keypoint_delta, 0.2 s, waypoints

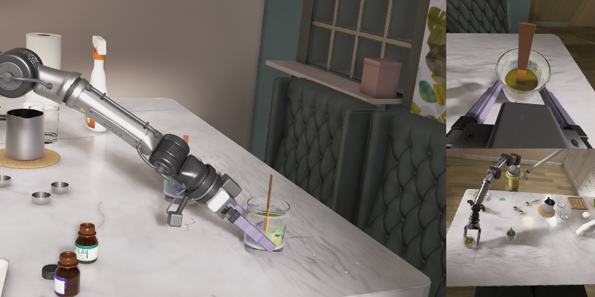R 116 484 1127, 75 64 18, 23 0 -97, 80. Camera 514, 3 28 96, 100 -9 0

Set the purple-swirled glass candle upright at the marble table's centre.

R509503502503497500503497500
